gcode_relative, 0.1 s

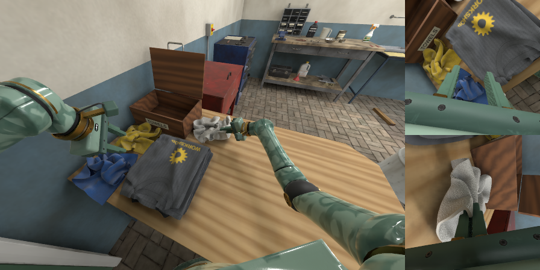R 645 -236 884, 61 63 -48, 34 34 88, 3. L 463 169 1079, 40 -25 -88, -91 0 -41, 44. Base. Head -12 45. Camera 143 -17 1384, 69 -15 -71, -21 -98 0

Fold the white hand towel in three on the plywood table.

T1 G91 G1 X0.0 Y0.0 Z0.0 A0.0 B0.0 C0.0 S1.1
